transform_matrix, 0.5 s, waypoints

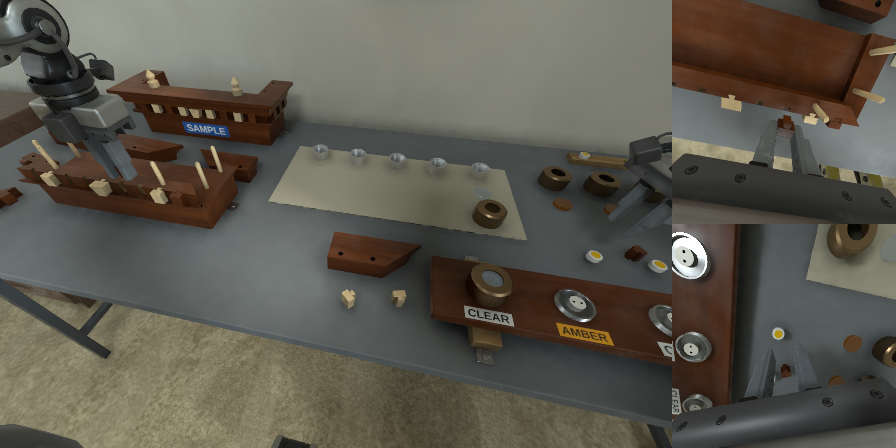R 529 -373 902, 6 3 -100, 91 40 6, 24. L 437 459 942, 0 0 -100, 0 -100 0, 19. Base. Head 12 46. Camera 119 17 1229, 68 14 -72, 21 -98 0
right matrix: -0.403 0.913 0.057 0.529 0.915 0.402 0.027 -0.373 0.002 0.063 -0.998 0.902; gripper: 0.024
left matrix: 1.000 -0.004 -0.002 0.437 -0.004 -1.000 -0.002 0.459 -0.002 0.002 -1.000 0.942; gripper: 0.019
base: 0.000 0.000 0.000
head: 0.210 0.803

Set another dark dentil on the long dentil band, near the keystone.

right matrix: -0.370 0.925 0.084 0.549 0.929 0.369 0.035 -0.442 0.002 0.091 -0.996 0.865
left matrix: 1.000 -0.002 -0.003 0.437 -0.002 -1.000 -0.003 0.459 -0.003 0.003 -1.000 0.921; gripper: 0.000
